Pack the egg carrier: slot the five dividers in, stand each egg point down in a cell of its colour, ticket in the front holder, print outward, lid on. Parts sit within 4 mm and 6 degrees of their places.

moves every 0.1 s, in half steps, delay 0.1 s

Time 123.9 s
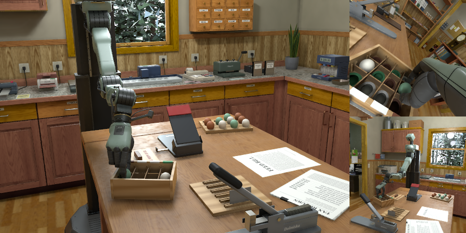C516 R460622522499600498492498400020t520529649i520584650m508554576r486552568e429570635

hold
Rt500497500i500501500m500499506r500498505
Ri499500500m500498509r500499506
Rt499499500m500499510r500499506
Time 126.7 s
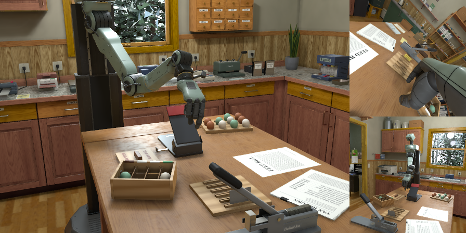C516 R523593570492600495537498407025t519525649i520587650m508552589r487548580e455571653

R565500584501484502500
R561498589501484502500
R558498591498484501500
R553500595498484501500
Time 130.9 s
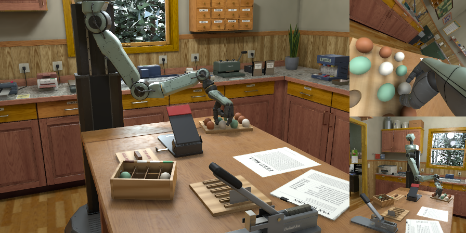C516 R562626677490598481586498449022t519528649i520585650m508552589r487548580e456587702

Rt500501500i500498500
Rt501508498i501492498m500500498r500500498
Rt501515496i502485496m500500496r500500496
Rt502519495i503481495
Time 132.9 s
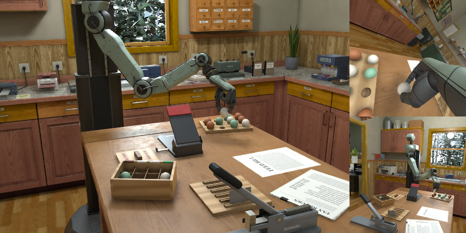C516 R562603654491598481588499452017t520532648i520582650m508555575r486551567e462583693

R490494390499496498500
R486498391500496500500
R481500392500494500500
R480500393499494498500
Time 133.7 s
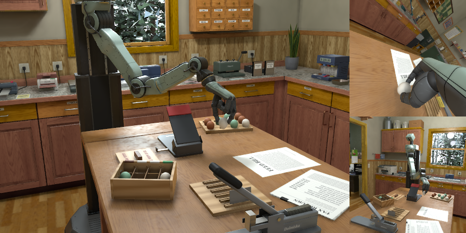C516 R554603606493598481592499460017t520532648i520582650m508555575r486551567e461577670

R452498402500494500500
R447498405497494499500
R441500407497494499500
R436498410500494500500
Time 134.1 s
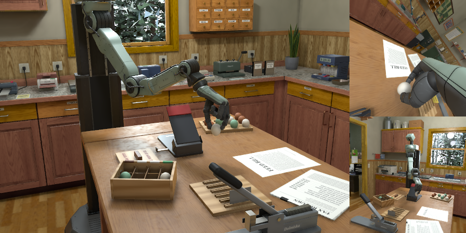C516 R543603584494598480593499464017t520532648i520582650m508555575r486551567e457574658

R430498415500496500500
R427500419500496500500
R424500424500494500500
R420500426500494500500
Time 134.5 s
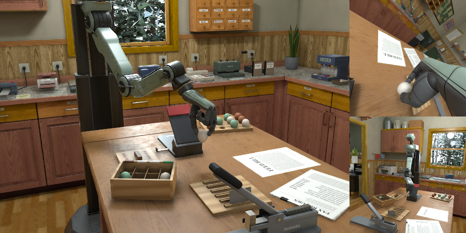C516 R528603566495598480595499468017t520532648i520582650m508555575r486551567e451571648

R417500428500496500500
R415500430500496500500
R413500433500494500500
R410502436500494500500
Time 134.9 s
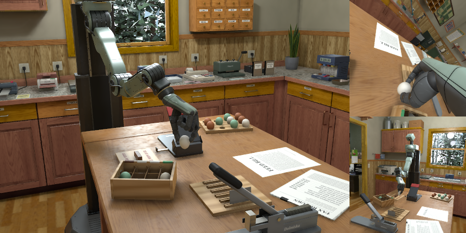C516 R509603550496598480596498472017t520532648i520582650m508555575r486551567e442568639

R408504437498494501500
R413506441498496501500
R424514450500496500500
R442516462500496500500
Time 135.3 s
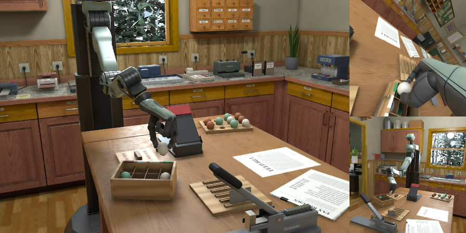C516 R490604536496598479597498476017t520532648i520582650m508555575r486551567e433564631

R469512480
hold
hold
hold
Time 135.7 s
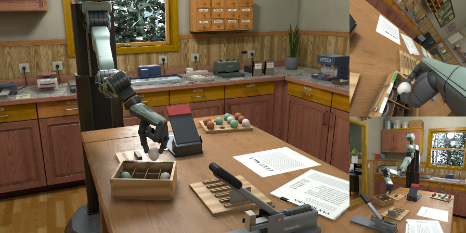C516 R484606533497598479597498478017t520532648i520582650m508555575r486551567e429562627

hold
hold
R497524499
R494550499
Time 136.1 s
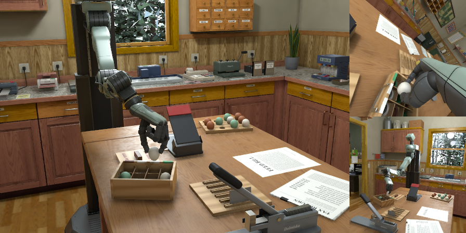C516 R484606532497598479597498477017t520532648i520582650m508555575r486551567e429562628

R496562501
R499556498
R500544500
R500530500t501514497i502486497
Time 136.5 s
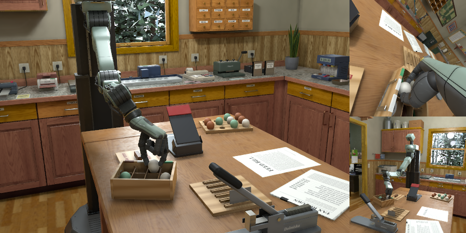C516 R484619532497598480597499477017t520532648i520582650m508555575r486551567e429563628

R499516503t500505499i500495499
Rt500499500i500501500
hold
Rt500499500
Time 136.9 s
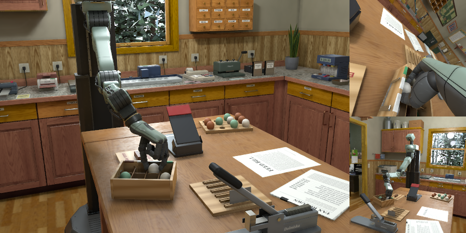C516 R484622533497598479597498477019t520530649i520583650m508555575r486551567e429563628

R500500500t500499500i500501500
Rt500498500
Ri500502500
Rt500498500i500501500m500499505r500498505
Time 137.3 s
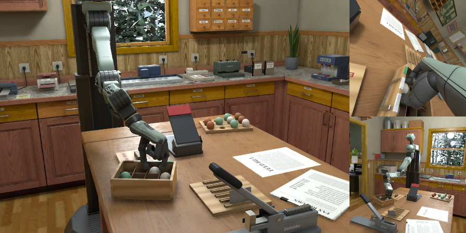C516 R484622533497598479597498477022t519529649i520584650m508555575r486551567e429563628

Rm500499507r500499506
Rm500500507r500499506
Rm499500507r500499507
Rm499499506r500499506
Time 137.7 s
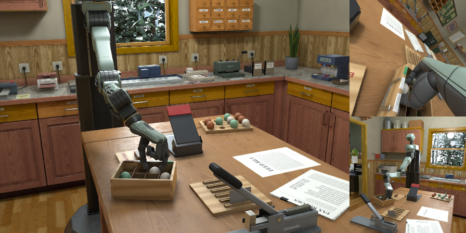C516 R484622533497598479597498477023t519527649i520585650m508554583r486549574e429563628

R500494500t500498500i500501500r500499505
R500468500i499502500m500499504
R504440502502500499500t500498500
R522426519502504499500m500500502
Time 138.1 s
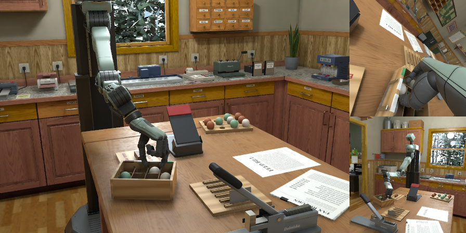C516 R484617533497598479597498477025t519526649i520587650m508552589r486548579e429563629

R543426538503506501500
R563444556504506499500
R577462566504508499500
R581480573504508499500i500499500
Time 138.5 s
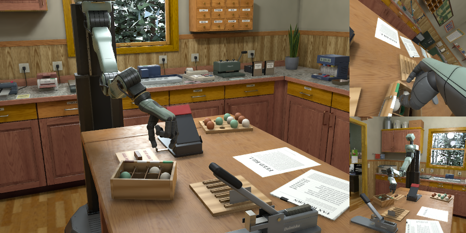C516 R494603542497598481596498473025t519525649i519588650m508552589r486548579e433566632

R582488574504508499500
R581494576504508499500
R580496574504508499500
R579500577503508498500
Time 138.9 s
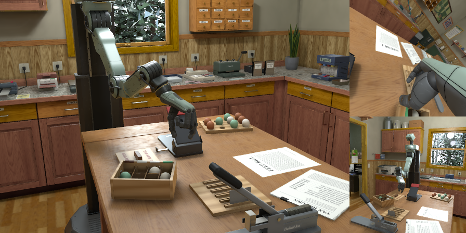C516 R514601560496599485594499466025t519525649i519588650m508552589r486548579e443572644

R578500578503506498500
R576500579503506498500
R574500580504508499500
R573500581503508501500
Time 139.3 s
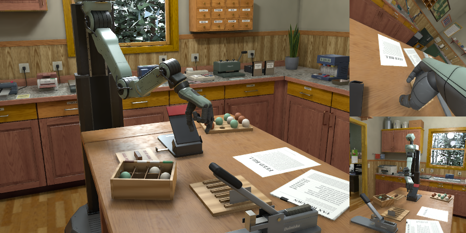C516 R529601576496599487592498461025t519525649i519588650m508552589r486548579e448574651

R571498582502508499500
R569500583503508498500
R568500585503506498500
R566500586503506498500
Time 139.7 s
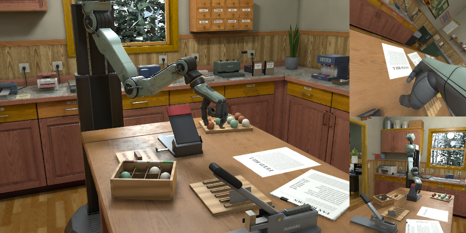C516 R544601594496599489590499456025t519525649i519588650m508552589r486548579e455576660

R564500590503508498500
R562500591503508498500
R561498592503508498500
R558498591503508498500
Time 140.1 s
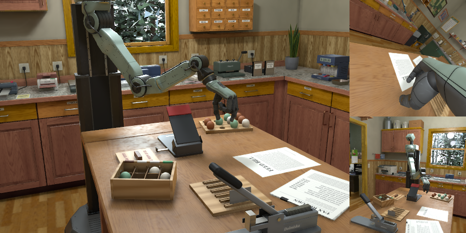C516 R560601617497600492586498450025t519525649i519588650m508552589r486548579e463575671

R556500592503506498500
R554500594502506499500
R553500595502508499500
R551500596503508498500
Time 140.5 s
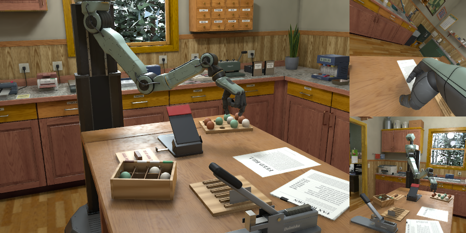C516 R571601635498600494584498446025t519525649i519588650m508552589r486548579e468574678

R549500597503508498500
R548504598503508498500
R546510599503506498500
R547516596503506498500
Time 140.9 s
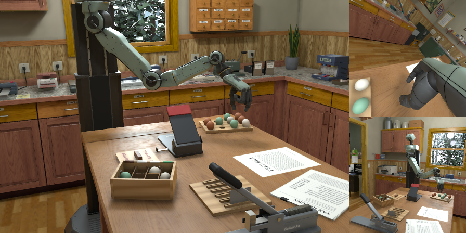C516 R582602656499600496580499440025t519525649i519588650m508552589r486548579e475571688

R544524593503508498500
R540540587502508496500
R533556577502508496500
R521558549
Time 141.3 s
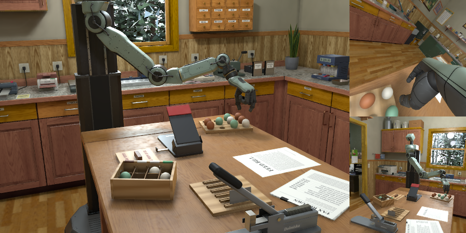C516 R591609676500600498577499436025t519525649i519588650m508552589r486548579e480567698

R510550522502504499500
R501530504
R500508500501500497500
hold
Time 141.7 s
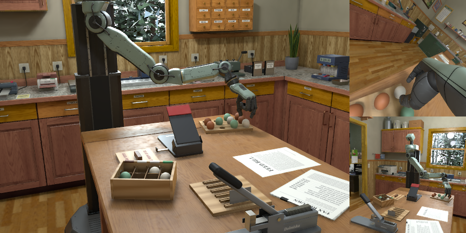C516 R594618681501600499575499434025t519525649i519588650m508552589r486548579e482566702

hold
R497518499
R497536499
R500542500
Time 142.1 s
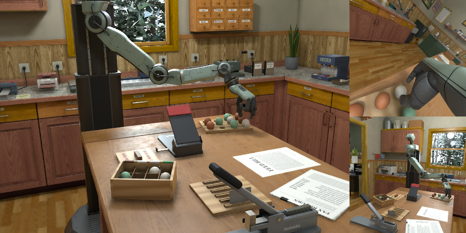C516 R593620681501600499575498434025t519525649i519588650m508552589r486548579e481566702

R501532502502500499500
R500518500
hold
hold
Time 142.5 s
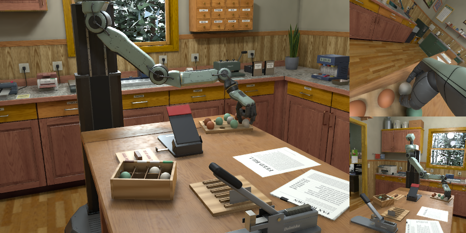C516 R593626681501600499575499434025t519525649i519588650m508552589r486548579e481567701

Rt500502500i500498500
R498500501t500505500i500494500
hold
R500500500t500504500i501494500
Rt500504500i500499500
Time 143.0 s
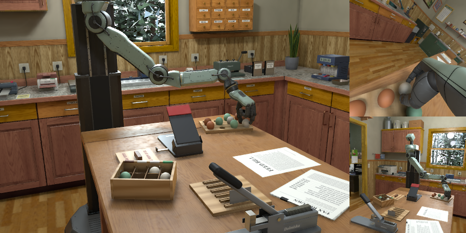C516 R593626682501600499575498434020t519529649i520584650m508552589r486548579e481567701

Rt500503499i500495499
Rt501510498i502488497m500500497r500500498
Rt502517496i503481495m500500496r500500496
Rt502518496i503480495
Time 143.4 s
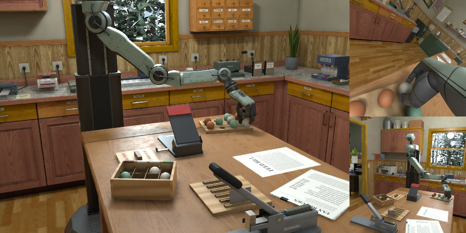C516 R593626681501600499575498434018t519530649i520583650m508552589r486548579e481567701

Rt502519495m500500496r500500497
Rm500500496r500500497
Rm500500496r500500497
Rm500500496r500501497
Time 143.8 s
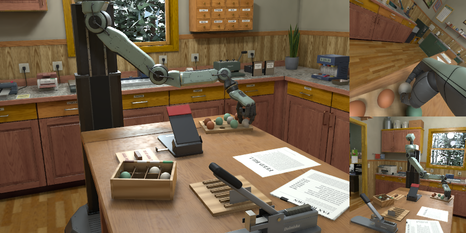C516 R593626681501600499575498434017t520531648i520582650m508552584r486549574e481567701

R500494500m500500496r500501497
R500468500
R500440500m500501497r500501497
R499426498
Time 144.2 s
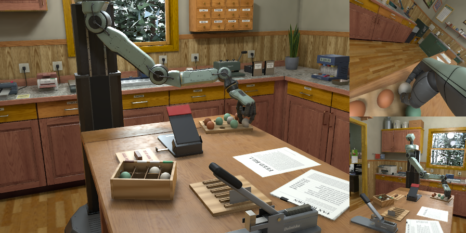C516 R593624681501600499575498434017t520531648i520582650m508552579r486550571e481567701

R497424492
R489436459500498500500m500501498r500502498
R480452424500494500500
R472470403501494502500
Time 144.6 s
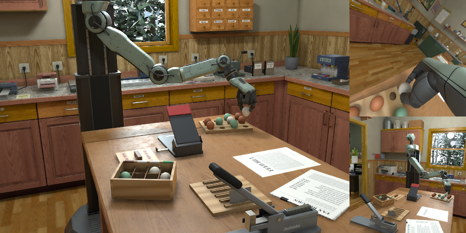C516 R593608678502600499575498434017t520531648i520582650m508553576r486551568e481567700

R471480394501496502500
R468490393500496500500
R466496394498494501500
R465498396498494501500
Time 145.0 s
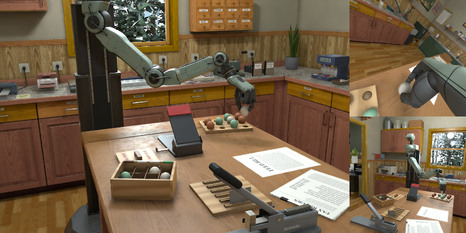C516 R586603656502600500578498437018t520531648i520582650m508554575r486552567e477569689

R464498394500496500500
R460500396500496500500
R459498397500496500500
R455498400500494500500
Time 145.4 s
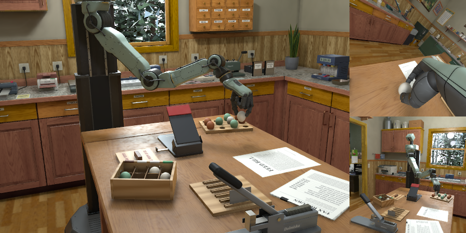C516 R578603633501600499580499441018t520531648i520582650m508554575r486552567e473570677

R453498399499494498500
R448500402499496498500
R444500405500496500500
R441500407500494500500
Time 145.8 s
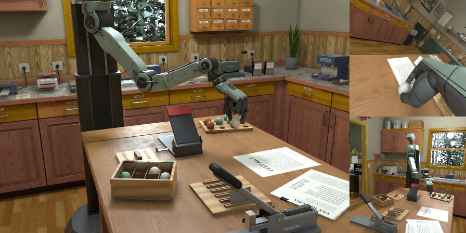C516 R568603611502600499583498444018t520531648i520582650m508554575r486552567e468570666

R438500409
R432500411498496501500
R430500415498494501500
R427500419500494500500
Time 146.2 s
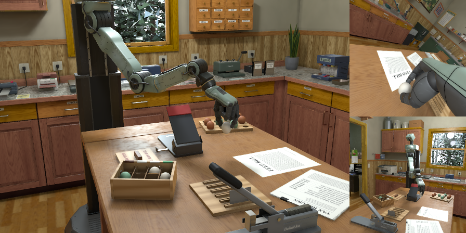C516 R552603588502600499585498448018t520531648i520582650m508554575r486552567e460569654

R421500421500496500500
R418500426500496500500
R415500430500494500500
R414500431
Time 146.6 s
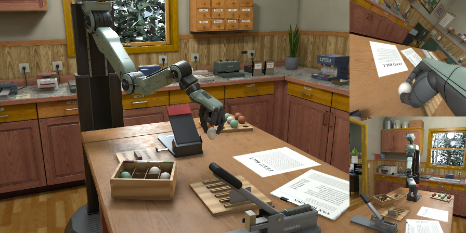C516 R537603573502600499587498451018t520531648i520582650m508554575r486552567e453568647

R412500435501496502500
R409500438501494502500
R408498440500494500500
R406498441500496500500
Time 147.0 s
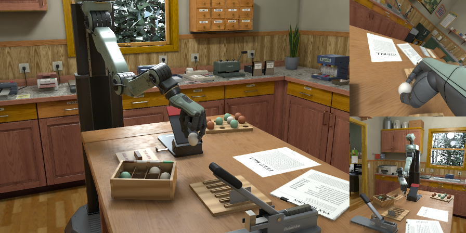C516 R518603558502600500589498454018t520531648i520582650m508554575r486552567e444567639

R404500445500496500500
R403502447500494500500
R402504449499494503500
R402504449499496503500
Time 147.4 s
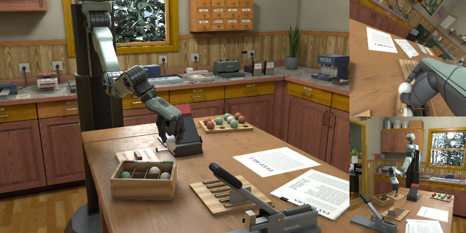C516 R497603546502600500591498458018t520531648i520582650m508554575r486552567e434565632

R406506451500496500500
R418512459500496500500
R437516468500496500500
R467512484
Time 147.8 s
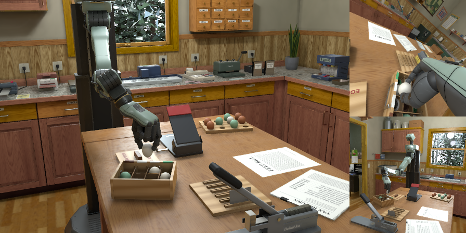C516 R476605535502600499592498461018t520531648i520582650m508554575r486552567e425560625

R491502494
hold
R501500502
hold
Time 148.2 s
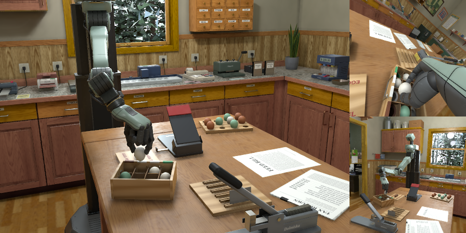C516 R472606533502600500593498462018t520531648i520582650m508554575r486552567e423559623

hold
hold
R499500503
hold
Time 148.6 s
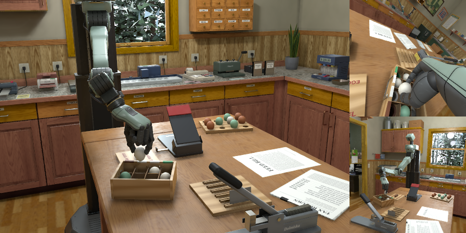C516 R472606533502600500593498462018t520531648i520582650m508554575r486552567e423559623

hold
hold
R500524500
R500548500
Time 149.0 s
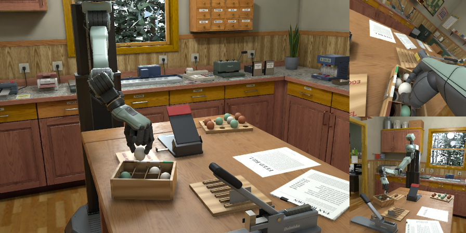C516 R472607533502600500593498462018t520531648i520582650m508554575r486552567e422559624

R500556500
R500548500
R500538500
R500528500t502514497i502485497
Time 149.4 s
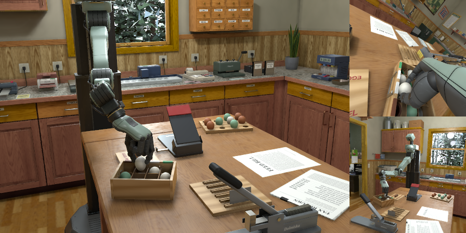C516 R472617533502600500593499462018t520531648i520582650m508554575r486552567e422560624

R500514500t501505499i501495499
Rt500499500i500501500
hold
Rt500499500
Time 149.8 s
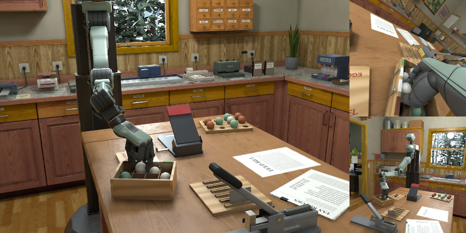C516 R472621533502600500593498462019t520530649i520583650m508554575r486552567e422560624

Rt500499500i500500499
Rt500498500i500502500
hold
Rm500499503r500499503
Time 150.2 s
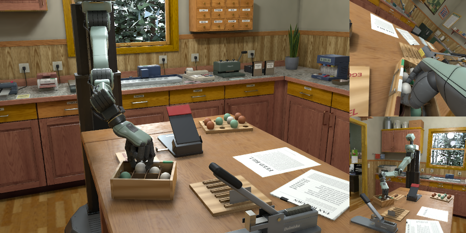C516 R472621533502600500593498462022t520528649i520585650m508554575r486552567e422560624

Rm500499507r500497507
Rm500501508r500497508
Rm500500507r500498507
Rm500500503
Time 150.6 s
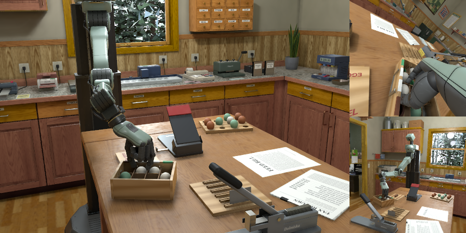C516 R472621533502600500593498462023t520527649i520586650m508553581r486549573e422560624

R500494500t499498500i499501500m500500502
R500468500498498501500m500500502
R506440505498496501500t500498500r500500501
R529428521496492501500t500499500m500499503r500500502
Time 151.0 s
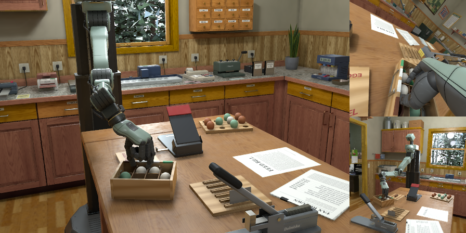C516 R472618533501600499593498463025t519526649i520587650m508553585r486549577e422560624

R553432539494486502500m500500502
R575450553492484503500m500500502r500500502
R585466560492484503500m500500502
R588482565492482503500
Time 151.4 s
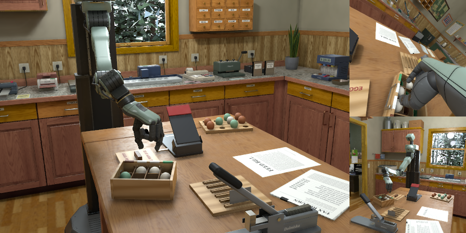C516 R482604540501600494596498471025t519525649i519587650m508553588r486549579e427564629

R588488565492482503500
R588494568494484502500
R586496569493484500500
R585500570493482500500
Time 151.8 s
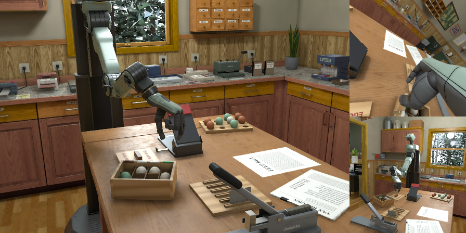C516 R501601555499599488599499483025t519525649i519587650m508552589r486549580e436568636

R583500572491482501500
R581500573491484501500
R580502574493484500500
R578500575492484498500
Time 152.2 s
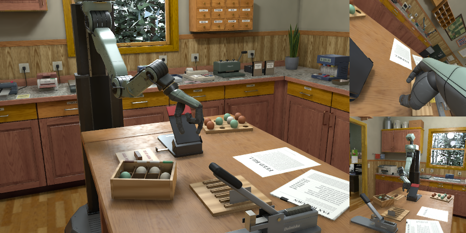C516 R520601570500598481600499496025t519525649i519587650m508552589r486549580e444572645

R576500579492484498500
R573500581492484498500
R571498582492484498500
R568500585492482498500
